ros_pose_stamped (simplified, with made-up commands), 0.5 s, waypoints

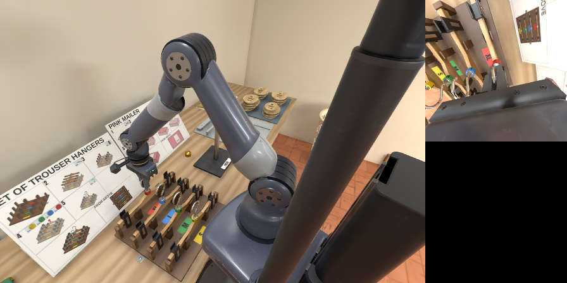R 466 176 145, 0 0 -100, 97 23 0, 6. Base. Camera -87 395 776, 55 -58 -60, -71 -71 4
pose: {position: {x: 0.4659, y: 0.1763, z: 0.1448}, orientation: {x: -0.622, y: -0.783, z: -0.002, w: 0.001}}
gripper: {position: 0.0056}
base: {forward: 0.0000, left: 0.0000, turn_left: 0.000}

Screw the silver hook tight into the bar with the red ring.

pose: {position: {x: 0.4664, y: 0.1761, z: 0.1473}, orientation: {x: -0.625, y: -0.781, z: -0.002, w: 0.001}}
gripper: {position: 0.0236}
